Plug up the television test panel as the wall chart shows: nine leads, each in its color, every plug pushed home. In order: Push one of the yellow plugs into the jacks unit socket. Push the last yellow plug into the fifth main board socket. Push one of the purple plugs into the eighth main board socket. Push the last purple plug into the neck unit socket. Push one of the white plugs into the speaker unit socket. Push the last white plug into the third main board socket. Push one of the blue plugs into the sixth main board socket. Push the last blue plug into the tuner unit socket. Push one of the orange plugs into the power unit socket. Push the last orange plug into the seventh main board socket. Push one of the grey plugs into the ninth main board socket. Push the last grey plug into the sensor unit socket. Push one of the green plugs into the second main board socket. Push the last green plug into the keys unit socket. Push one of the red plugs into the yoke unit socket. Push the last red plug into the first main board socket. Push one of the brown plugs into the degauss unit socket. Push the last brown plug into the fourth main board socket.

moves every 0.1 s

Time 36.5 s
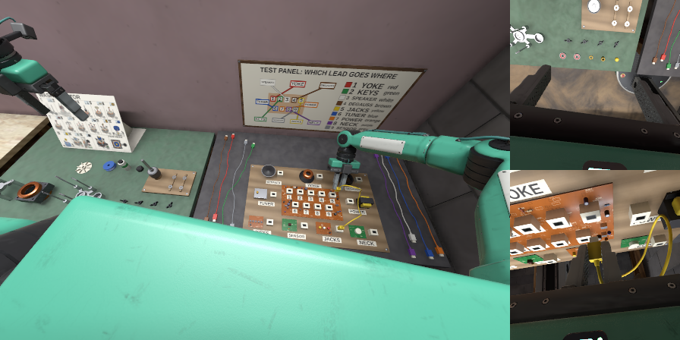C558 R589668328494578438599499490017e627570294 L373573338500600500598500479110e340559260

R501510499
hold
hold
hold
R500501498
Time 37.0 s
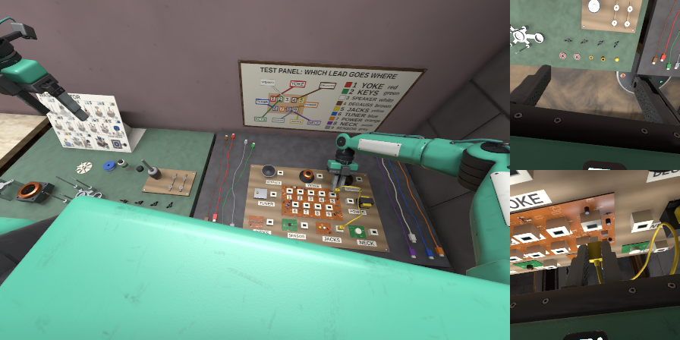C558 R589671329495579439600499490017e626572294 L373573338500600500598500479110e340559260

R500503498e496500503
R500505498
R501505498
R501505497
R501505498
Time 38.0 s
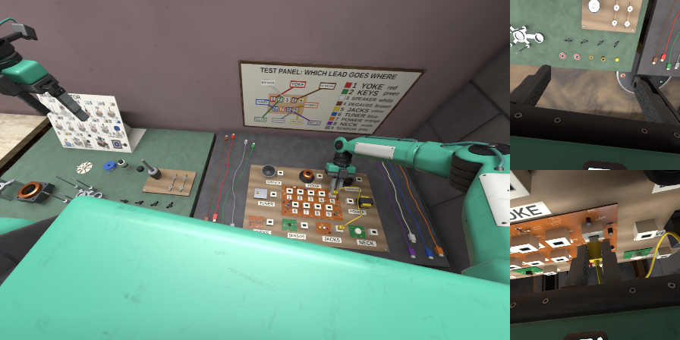C558 R589676328494578438600499490017e624575296 L373574338500600501598500479110e340559261

R501509499
R501511499
R501500500501500500500
R501500499
hold
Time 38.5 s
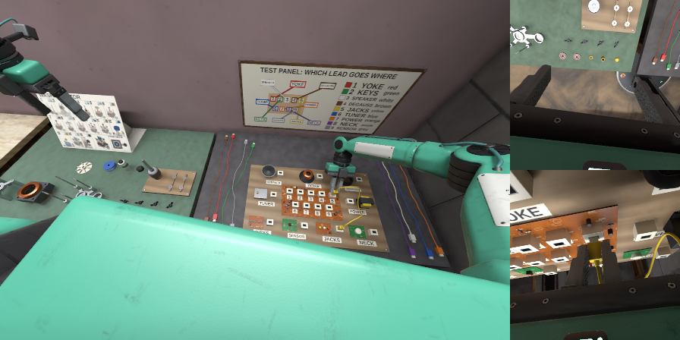C558 R589676328494578438600499490017e623576295 L373574338500600500598500479110e340559260

hold
hold
hold
R500499497501500500500
R500498497
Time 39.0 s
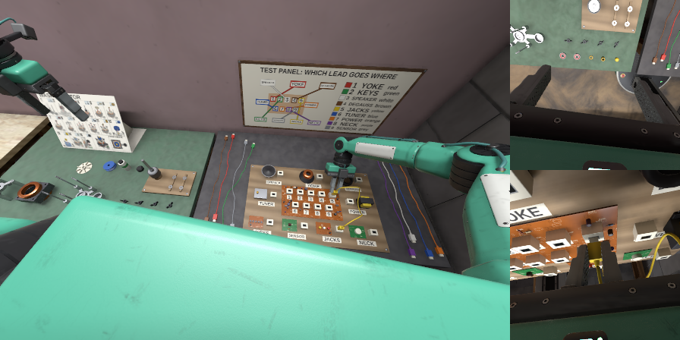C558 R589676328495579439600499490017e624575295 L373573338500600500598500479110e340559260

hold
hold
hold
hold
R501501499
hold
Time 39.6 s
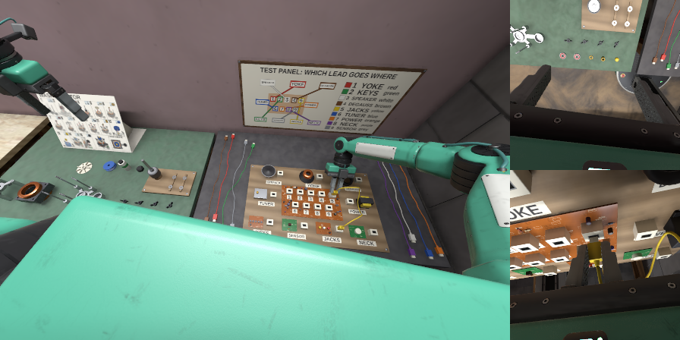C558 R589676328494579439600499490017e625575295 L373573338500600500598500479110e340559260

hold
R500500499
R500499499
R500498499
R501498500
R502499502
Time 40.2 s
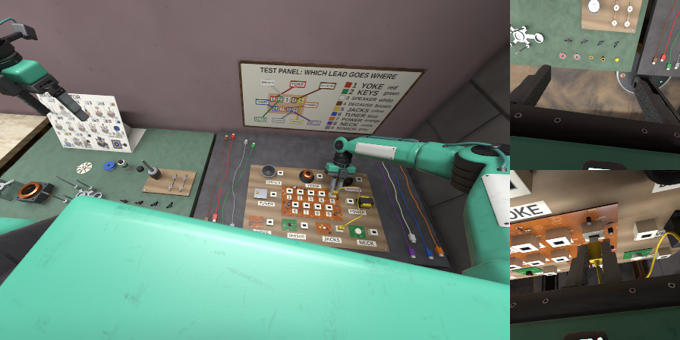C558 R588675328494579439600499490017e625575295 L373573338500600500598500479110e340559260

R501502501
R501504500
R501505499
R501506500
R501507500
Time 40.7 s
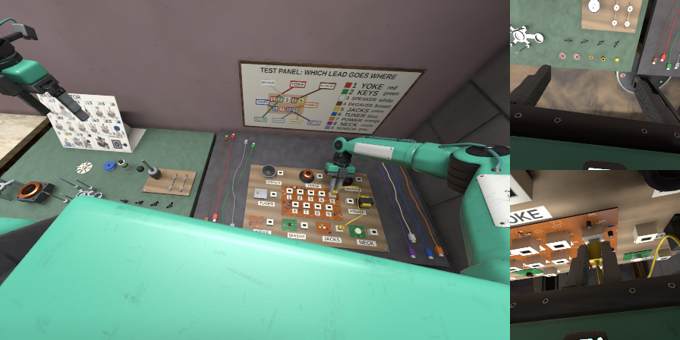C558 R589677329494578438600499490017e623577296 L373574338500600500598500479110e340559261

R501509500
R501510500
R501510500
R501511500
R501500500501500500500
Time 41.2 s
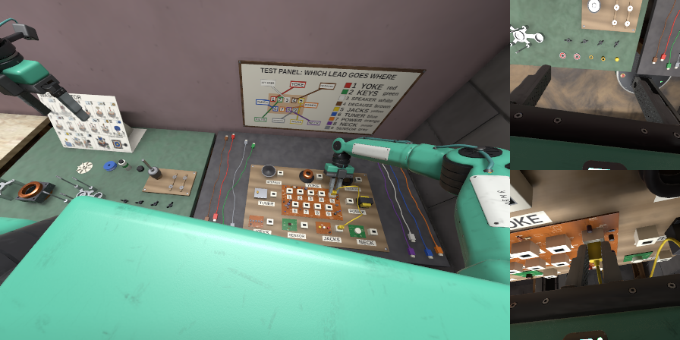C558 R589678330494578437600499490017e622579297 L373574338500600501598500479110e340559262

hold
hold
hold
hold
hold
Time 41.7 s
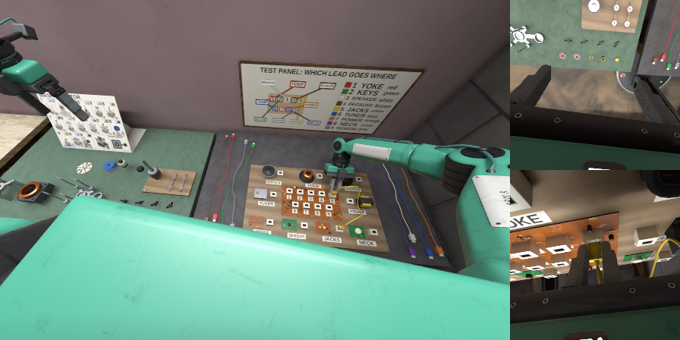C558 R589678329494578437600499490017e623578296 L373573338500600500598500479110e340559261

R501500500502500500500
R501499500
hold
hold
hold
R501499500501501500513
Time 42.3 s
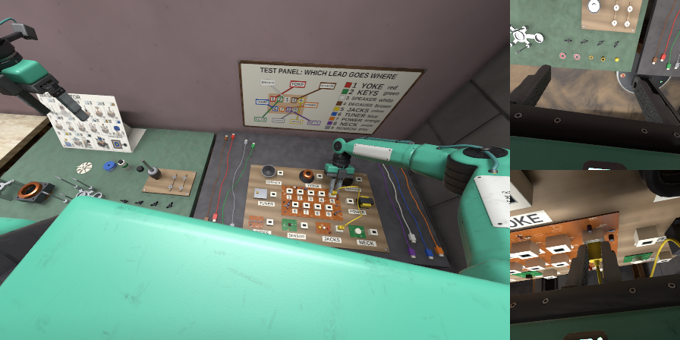C558 R589678329495578438600500491017e623578295 L373573338500600500598500479110e340559261

hold
hold
hold
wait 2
R501498500
R501495501
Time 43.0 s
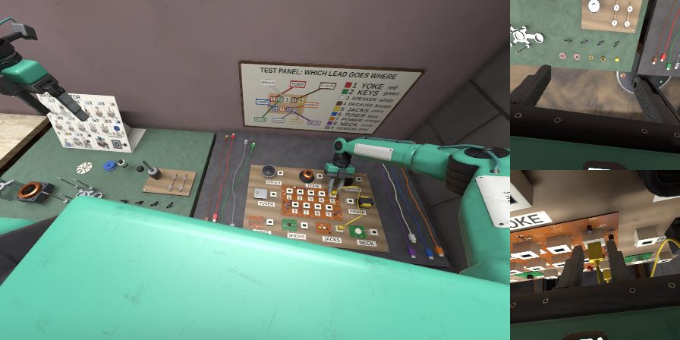C558 R589678329494579439599500490030e623577295 L373573338500600500598500479110e340559260

R501489505
R501483508
R502475513
R502467516e496483509
R504462517500502498500
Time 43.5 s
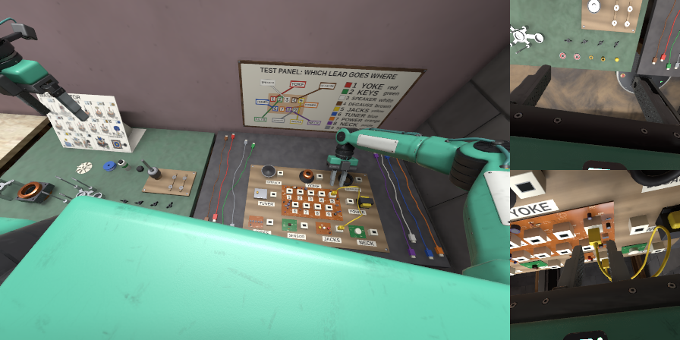C558 R589668335494579439599500490030e624572296 L373573338500600500598500479110e340559260

R505460513499505495500
R508462506499509491500
R510465499498514487500e506478499
R512469493498517483500e508477496
R513471489498520481500e509478495
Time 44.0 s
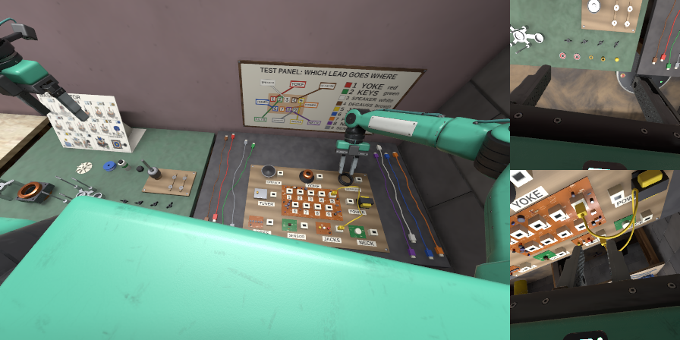C558 R593649338497579438594480471030e627560296 L373573338500600500598500479110e340559260

R514473486498521479500e509478494
R515476485497522479500e509480492
R516480484497521479500e509484492
R519485481497521479500e509486490
R523490477498522479500e511488489
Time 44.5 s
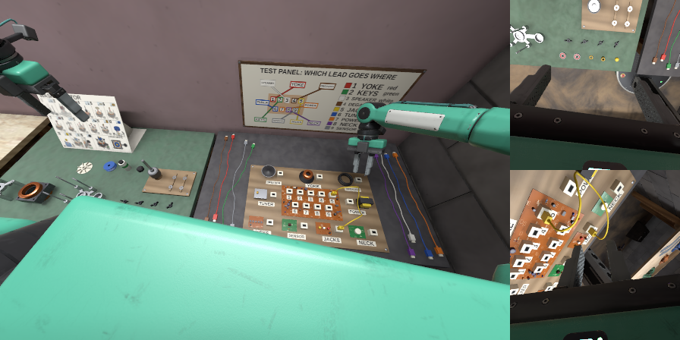C558 R601638330503576435562448442030e633550291 L373574338500600500598500479110e340559260

R526495474498522479500e514490484
R528497472498521479500e513491485
R529501471497521479500
R529504471497522479500
R528507472497522479500e515507480
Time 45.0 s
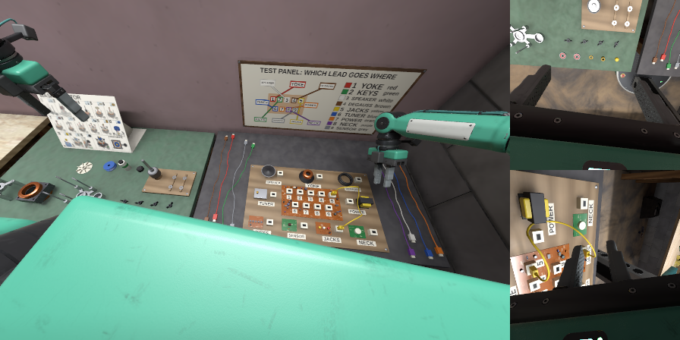C558 R615637316505572431512431429030e641546281 L373574338500600500598500479110e340559260

R528511472498521479500e515512480
R528516471498521479500
R528518472498521479500e512514482
R528520472497521479500e510516483
R528520472497522479500e509513483
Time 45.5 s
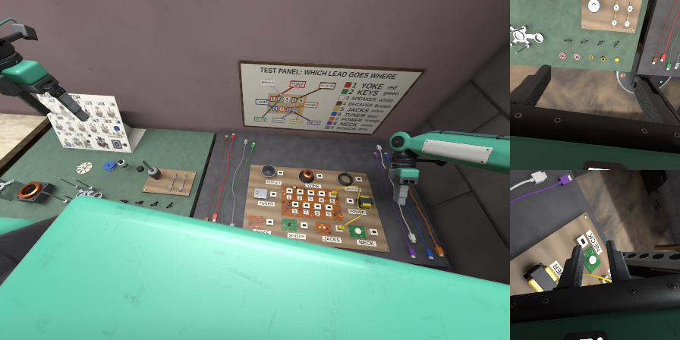C558 R631646301504566425453435440030e649553269 L373573338500600500598500479110e340559261

R527520472498522479500e510516480
R527520472498521479500
R526521473498521479500
R524522476498521479500e504513489
R522525477498521479500e504520487
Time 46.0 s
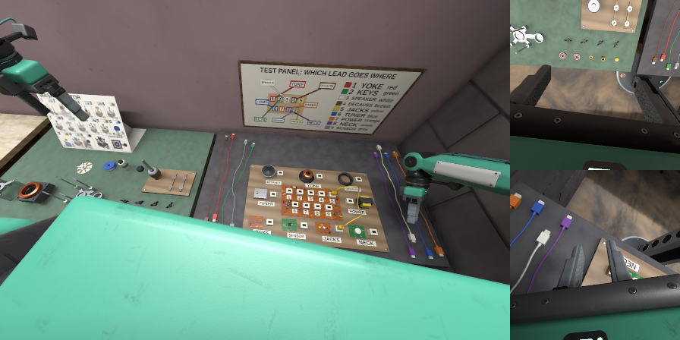C558 R643656289499563423417457465030e652559262 L373573338500600500598500479110e339559261

R521526478498521479500e502518491
R520527479498521479500e500516494
R518525482498520480500e499518495
R515523483499518482500e500518494
R512518486499514486500
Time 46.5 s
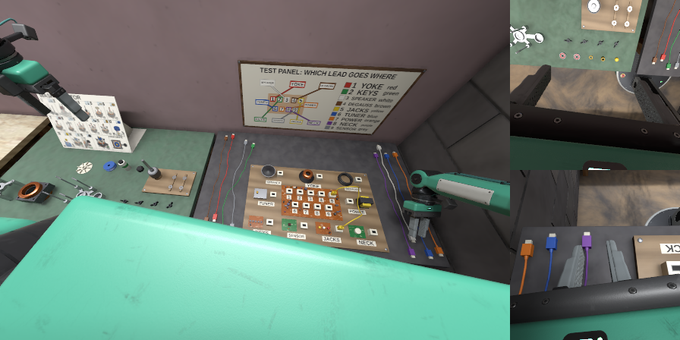C558 R653670279493562422400490501030e652568257 L373573338500600500598500479110e339559261

R509512490499509490500
R505506495500505495500
hold
hold
hold
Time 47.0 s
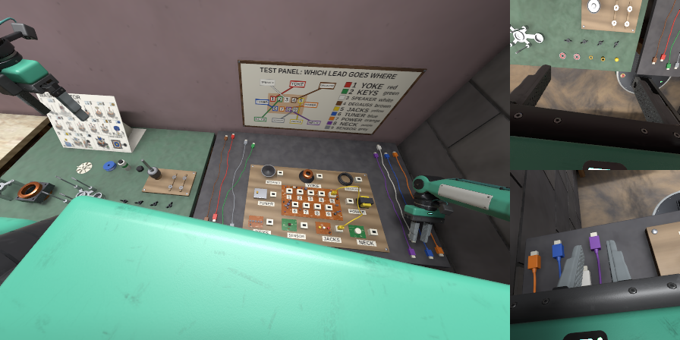C558 R656673277492562422401499510030e652570257 L373573338500600500598500479110e339559261

hold
R500503496500500499500
R500508491
R500514485500499500500
R500518482500498500500
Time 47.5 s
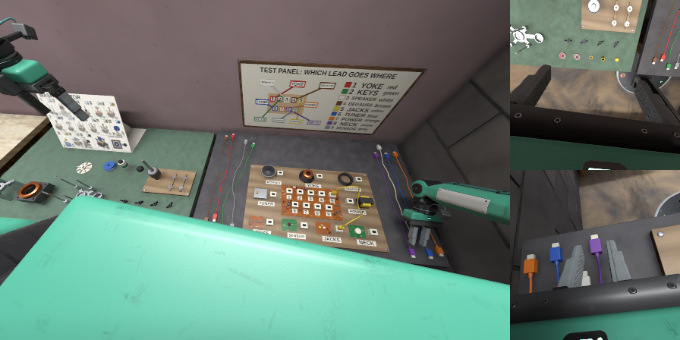C558 R656678273493562422400500509030e653572256 L373573338500600500598500479110e339559261

R500519482
R499517486500499500500e498515496
R500513491e498514496
R500510495
R500507498
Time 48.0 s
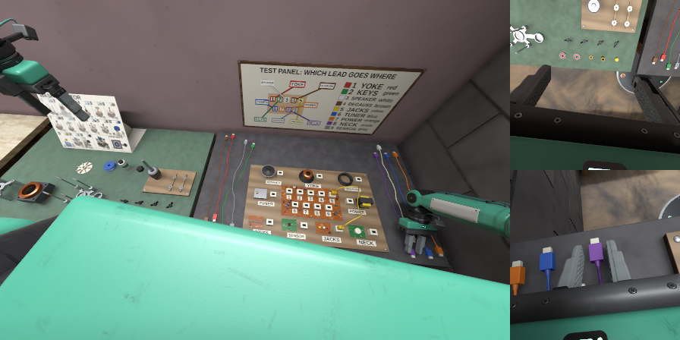C558 R655686268494562421400500508030e652577254 L373574338500600500598500479110e339559261

R500505498
R500503498
hold
R499501499
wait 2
R500501499500500500471
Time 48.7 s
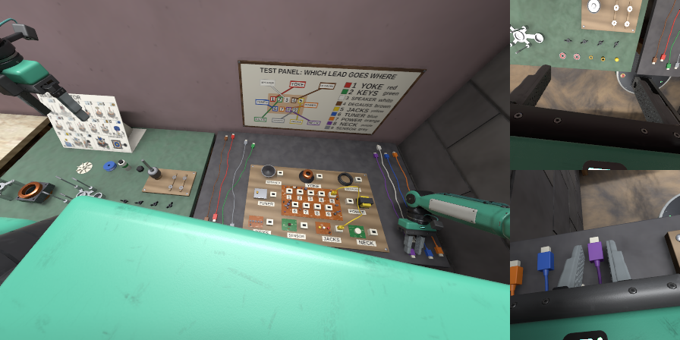C558 R655687267494561421400500508030e651578254 L373574338500600500598500479110e340559261

hold
hold
hold
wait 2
R500498499
R500493500
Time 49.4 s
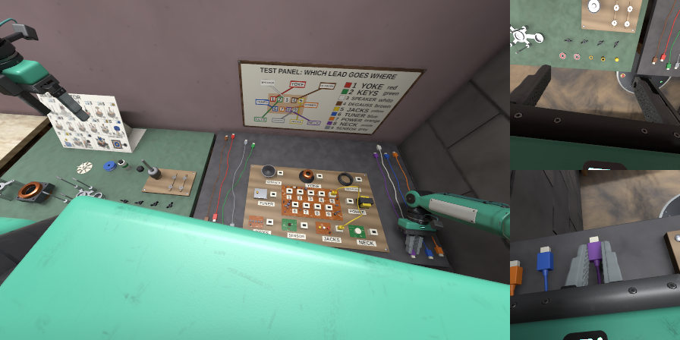C558 R655686267494561421400500508017e651578254 L373574338500600500598500479110e340559261

R499484503502500500500
R496475506503500500500
R492464509506500499500
R487455513509500499500
R484448516513500499500e513467470
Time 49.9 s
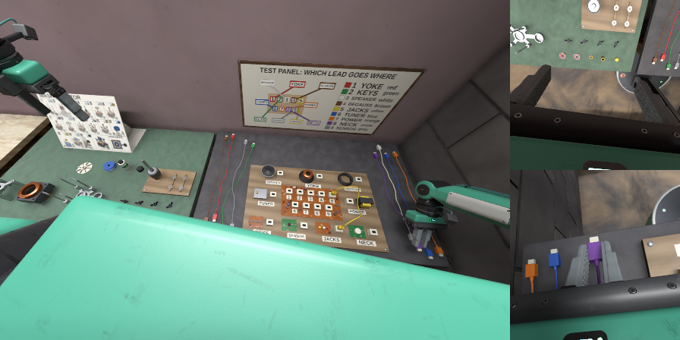C558 R651669273495570429400501508017e656568245 L373573338500600500598500479110e339559261

R481446518515501499500e511468467
R476448521516501499500
R472452525516500499500
R466458530516500499500
R462465534516500499500
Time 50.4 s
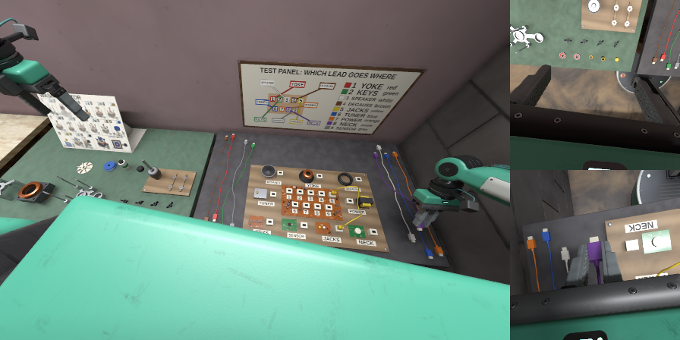C558 R635643288497589455400501508017e660555231 L373573338500600500598500479110e339559261

R458471538516500499500
R455476541516500499500e498494519
R452482542516501499500e496495527
R452487543516501499500e495495531
R451493544516500499500
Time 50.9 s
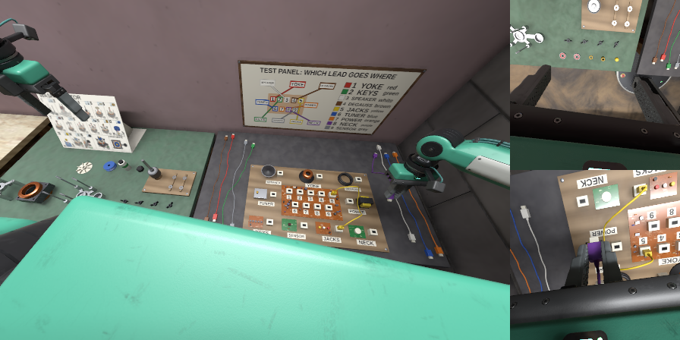C558 R610634311500598482400502509017e658553245 L373574338500600500598500479110e340559261

R451497544516500499500
R450499544516500499500
R450499544516500499500e484501545
R450499544516500499500
R451498543516500499500
